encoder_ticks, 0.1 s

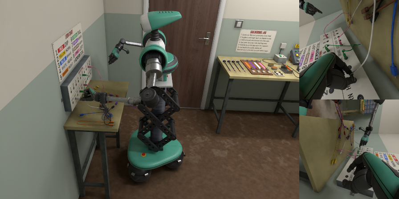R joints -16 61 20 122 106 -62 -112, 422 -266 980, 70 20 -69, -30 96 -2, 11, tips 15 28 125, 15 65 126, 7 44 74, -10 40 66, -22 39 59. L joints -5 65 -12 109 -50 16 28, 523 279 922, 94 0 -33, 0 100 0, 0, tips 15 -38 125, 17 -53 126, 7 -43 73, -10 -40 65, -22 -40 59. Torso joints 289. Base. Camera 35 1625 1768, 1 -85 -52, -100 -3 4
1867,2739,2275,3431,3251,1344,776,11,15,28,125,15,65,126,7,44,74,-10,40,66,-22,39,59,1991,2786,1916,3291,1477,2233,2361,0,15,-38,125,17,-53,126,7,-43,73,-10,-40,65,-22,-40,59,289,0,0,2048

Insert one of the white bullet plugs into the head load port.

1866,2739,2276,3432,3251,1344,776,12,15,29,124,15,65,125,6,44,74,-10,40,65,-21,39,59,1992,2786,1916,3291,1477,2233,2361,0,18,-62,114,21,-28,114,7,-43,70,-10,-40,62,-21,-40,57,289,0,0,2048
